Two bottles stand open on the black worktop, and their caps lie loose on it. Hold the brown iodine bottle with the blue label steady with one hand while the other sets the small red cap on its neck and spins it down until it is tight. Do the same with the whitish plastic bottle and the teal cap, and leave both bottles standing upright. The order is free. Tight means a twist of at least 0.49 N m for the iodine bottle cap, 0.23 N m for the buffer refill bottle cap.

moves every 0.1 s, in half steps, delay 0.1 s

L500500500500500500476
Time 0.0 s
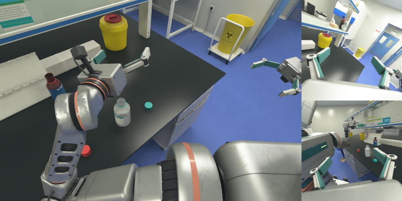C551 R616601370406507467467496594144e706656338 L482577365527509596593472476144e439647277

L501504508499500496500
L502508518495502493500
L507520542488504485500
L512534570481506475500
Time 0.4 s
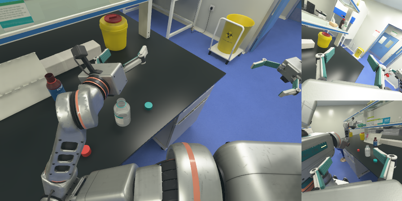C551 R616601370406507467467496594144e706656338 L482578368528510595592469476120e439647278

L518548598473506465500
L518558617466506459500
L520562627463506456500
L520566629461506455500
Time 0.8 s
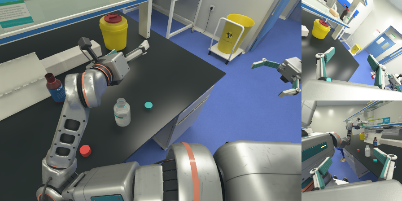C551 R615601370406507467467496594144e706656338 L485586385535519592582447480120e437641281

L521564624461506456500
L519564612461504461500
L514562593459500468500
L511560573460496476500
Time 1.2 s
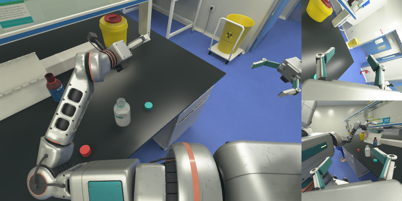C551 R615601370406507467467496594144e706656338 L488596404543531585568427492120e433628287

L503556545459494487500e479346488
L497552520461492497500e486310467
L489548493462490507500e500306458
L487546469463490515500
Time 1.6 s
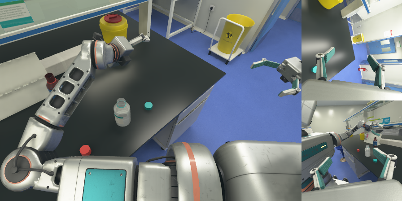C551 R615601370406507467467496594144e706656338 L488605409542547578564424511120e430601284

L485546446463490526500
L480542424461490535500
L475540407462490543500
L474540397463492545500
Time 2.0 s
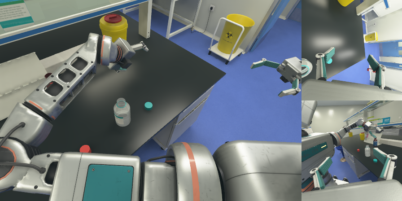C551 R615601370406507467467496594144e706656338 L486611401531565570572437527120e432587280

L473548395463494545500
L471554396463496545500
L473562395463500545500
L474568397463504545500
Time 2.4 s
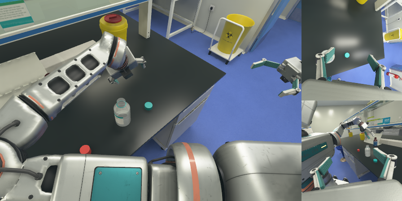C551 R615601370406507467467496594144e706656338 L481620382507584554585466541120e439567271

L477570404464508542500
L476568413467508537500
L482558430472508529500
L486542450480506520500
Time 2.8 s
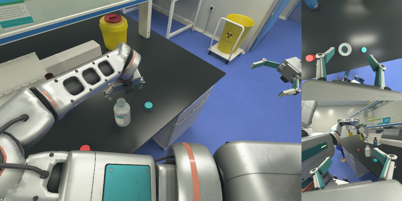C551 R616601370406507467467496594144e706656339 L478631368490592538591493541120e445557269

L493526469487504511500
L497514484
L498506494
hold
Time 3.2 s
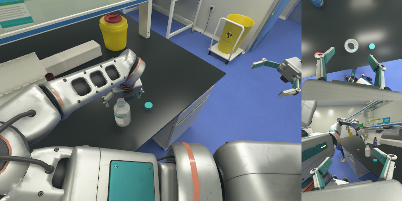C551 R616601370406507467467496594144e706656339 L477634364486593533592500539120e446555270

hold
hold
L499510503
L498522507
L494548513
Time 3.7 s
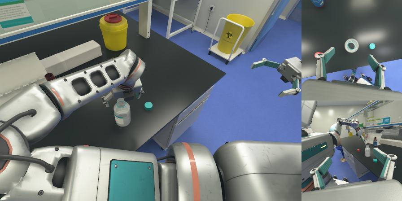C551 R616601369406507467467496594144e706656338 L477635364486593533592500540120e446555271

L492570520
L490590525498500501500
L489598529
L487598530
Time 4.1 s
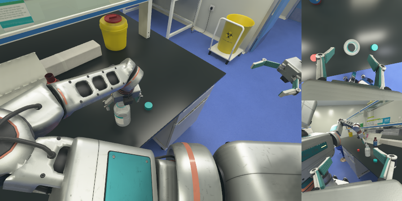C551 R616601370406507467467496594144e706656338 L475648367486594532592500540120e443559278

L487592530
L488582526
L491570522
L493552517
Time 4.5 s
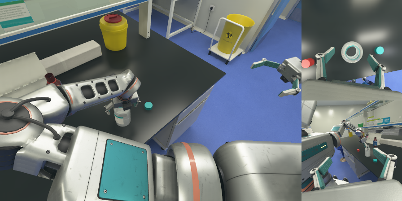C551 R616601370406507467467496594144e706656339 L473662372486594531592501540120e440566287

L496536512
L498520507
hold
hold
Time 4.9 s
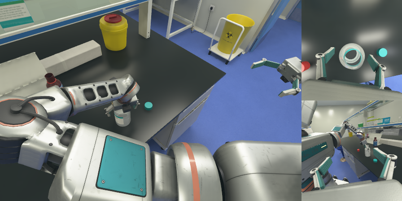C551 R616601370406507467467496594144e706656339 L473667373486594532592501540120e439568290

L500500500500500500460
L500500500499500498460
L500500500499500498460
L498500501500500500460
L498500501500500500460
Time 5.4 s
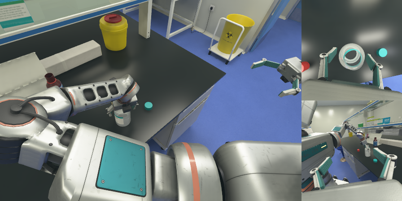C551 R616601370406507467467496594144e706656338 L473667374486594532592500540082e439569290

L500500500500500500460
L500500500500500500490
L500500500500500500490
R498502501500500500476 L500498500500500500490
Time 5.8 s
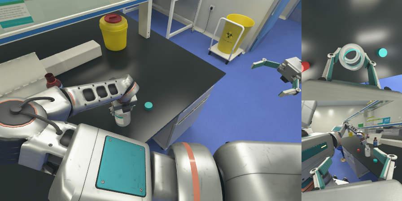C551 R616601370406507467467496594144e706656338 L473667374486594532592500540076e439569290

R489506500499502498500 L500494500
R473516497499504496500 L502486499
R447532493497506491500 L511474496500496500500
R423550491495510487500 L524466491500490500500
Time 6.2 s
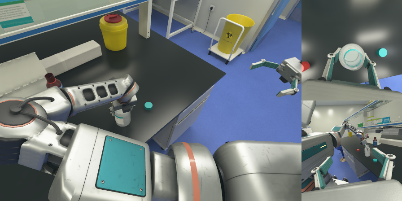C551 R613603369406508468468497595121e706657338 L473666374486594531592500540076e440568289

R399564489496514482500 L550468484500480500500
R384574490495516480500 L572476475500470500500
R377578488495518480500e452528502 L587486471500464500500
R374580487495520480500e446530502 L593496469500462500500
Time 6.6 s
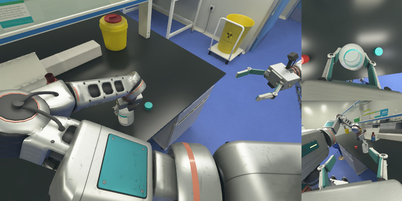C551 R597613368405516474474502597120e700660339 L481662371483594530587500550076e443563295

R374580487496522482500e441530502 L580510474500468500500
R373580490498522482500e439526502 L563520480502476499500
R373580490498522484500e436526504 L540526488501484497500
R373580488499522485500e431524503 L521526493
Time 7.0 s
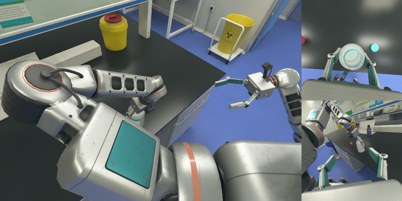C551 R577626366405525484485507599120e690665340 L493663367477594527576501565076e450559307

R374580487501522485500e428526500 L508520497
R375580489502522487500
R375580489504522488500 L502504499
R375582489505522490500
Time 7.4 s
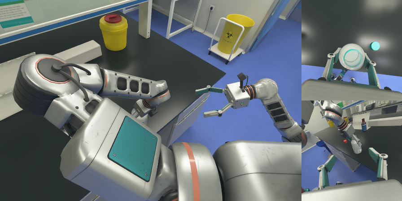C551 R557638364406533495497507600120e678668339 L495667367477594526575500566076e450560310

R375582489507522491500
R375580489507522491500
R384574490508520493500e405528470
R397566490508518493500
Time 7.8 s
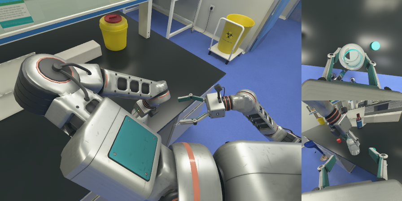C551 R539650363407537505507505600120e667672338 L495667367477594526575500566076e450560310

R423552493507514495500
R447536495505510496500e460506489
R472522499e482498498
R487510500e492496503
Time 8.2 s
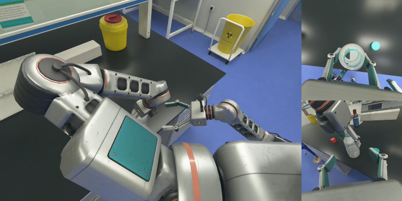C551 R524659361409539514516500599120e655674334 L495667366477594526575500566076e450560310

Re498498501
hold
hold
L500500500500500500540
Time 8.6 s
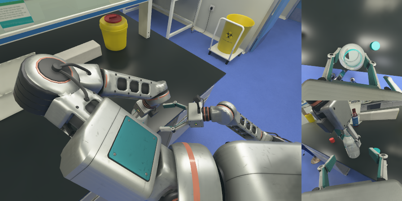C551 R523660361410540515516500599120e655674334 L495667366477594526575500566076e450560310

L500500500500500500540
L500500500500500500540
L499500498500500500532
hold
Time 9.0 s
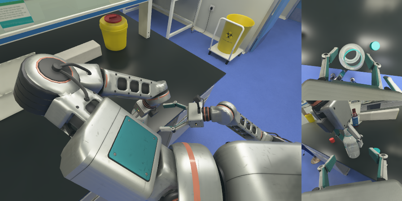C551 R523660361410540515516500599120e655674334 L495667367477594526575500566120e450560310

hold
L500498500
L503490497
L506474494
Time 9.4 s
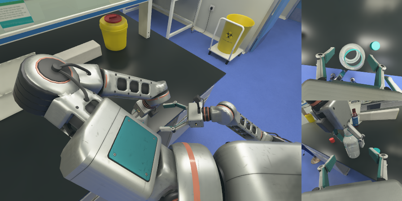C551 R523660361410540515516500599120e655674334 L495667366477594526575500566120e450560309

L512446485
L519418481
L526396478499496498500
L532386482499490496460
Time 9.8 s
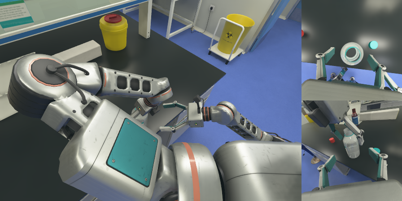C551 R523660361409540515516500599120e655674334 L497658364477594526575499566120e451555303

L535392498499478492460
L538406516499464485460
L538430542501446478475
L538454559501430474500
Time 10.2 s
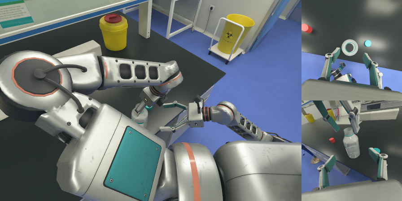C551 R523660361409540515516500599120e655674334 L502641364479595524565496575075e455549300

L536478572502416470500
L533498580504410469500
L526520580504410469500
L519540576503412471500
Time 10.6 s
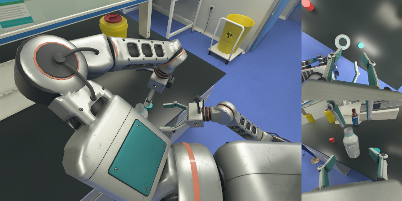C551 R523660361410540515517500599120e655674334 L508637375485597517524487596075e460548310

L510560571500418475500
L503578567498424477500
L495592563495432480500
L489602559491440482500
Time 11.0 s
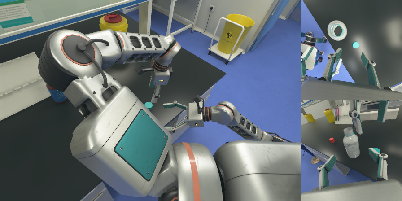C551 R523660361410540515517500599120e655674334 L510647387492599510477488597075e462554322

L486602552488452485500e502566565
L486594545487464488500
L489574534491476493500
L491550522494486496500
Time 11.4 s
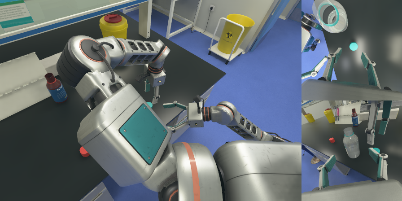C551 R523660361410540515517500599120e655674334 L508662395498600502452498587075e463564332

L496528512
L498512505499498498500
hold
hold
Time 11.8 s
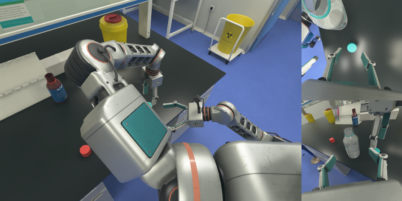C551 R523660361410540515516500599120e655674334 L507667397500600500448500585075e464566334

hold
L500510500
L500524500
L499548498
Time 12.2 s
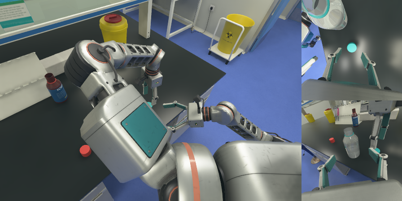C551 R523660361410540515516500599120e655674334 L507669397500600500448500585075e464567335

L497564499
L499574498
L498574501
L500560500e500534519
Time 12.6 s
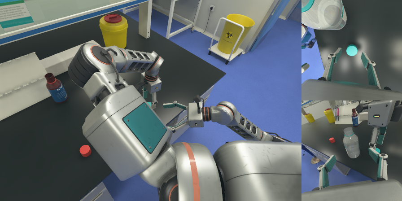C551 R523660361410540515516500599120e655674334 L507679397500600500448500585075e464571338

L500544500
L500524500
L500512500
hold
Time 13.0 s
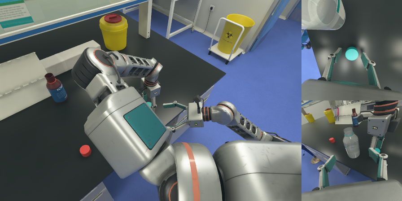C551 R523660361410540515516500599120e654675334 L507685397500600500448500585075e464575340

L500500500500500500460
L500500500500500500460
L500500500500500500460
L500500500500500500460
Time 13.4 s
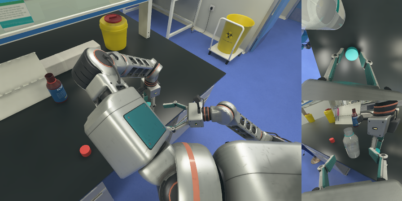C551 R523660361409540515516500599120e654675334 L507685397500600500448500585044e464575340

L500500500500500500490
L500500500500500500490
L500498500500500500490
L500490500
Re503494503 L500482500
Re516478522
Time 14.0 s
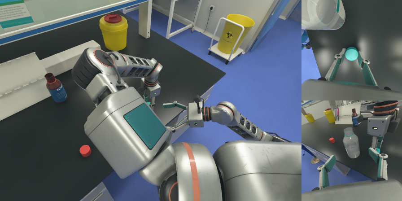C551 R523660361410540515516500599120e654675334 L507685397500600500448500585044e464575340

Re529456545 L500490500
R500500500e539438562
Re541428568
Re537420568
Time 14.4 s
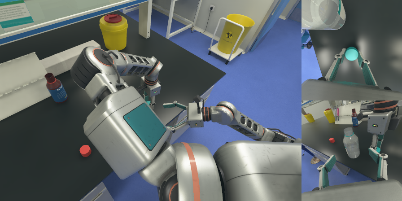C551 R523660361410540515517500599120e660667342 L507683397500600500448500585044e464574339

Re534416564
Re528412562
Re525410557
Re518408551
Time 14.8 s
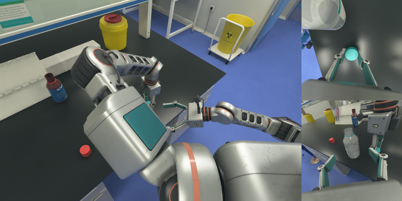C551 R523660361410540516517500599120e664653352 L507683397500600500448500585044e464574339

R500500500e514410544 L500494500
Re506434530 L496468499500498500500
R494502502499500498500 L492438501500496500500
R480502503499502496500 L485404499500494500500
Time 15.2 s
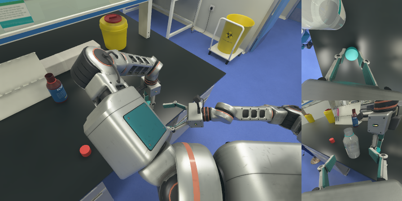C551 R523660361410540515517500599120e666642357 L506681397500600500447500585044e464572337

R459502504499504496500 L480384497500490500500e486452456
R431506510497508492500 L475372490500488500500e482448445
R412512514499510492500 L474370482498486501500e484448442
R402518516499510492500e392478494 L476378468498484501500
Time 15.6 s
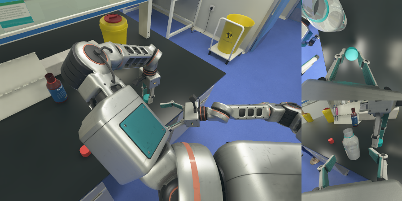C551 R516661362411542517519501598120e656640358 L503662397500600501443500582044e461564329

R404522517500508494500e397476490 L478390455498480501500
R417526517 L478412438498476501500
R431528514501502497460 L479434423498472501500
R451522511499502498460 L480458407498468501500
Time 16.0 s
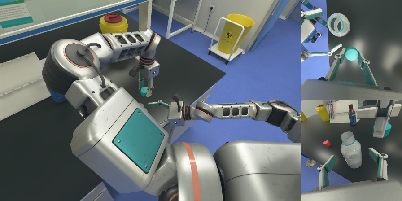C551 R501664365413545520523500597120e641638356 L499645389500600501434500575044e456557317

R469514507500500500460 L481476399498466501500
R484508503500500500460 L482490400498466501500
R494504502500500500460 L484498412498470501500
R498502501500500500460 L489500434498476501500
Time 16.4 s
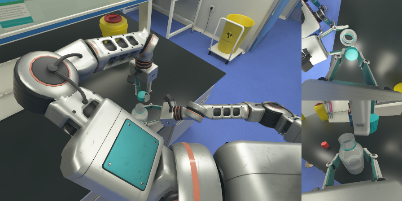C551 R496667366413546520523500597078e637638354 L496641374500600501422500562044e449558303

R498502501500500500490 L492502454498484501500e478516468
R498502501500500500490 L497502473
R498502501500500500490
hold
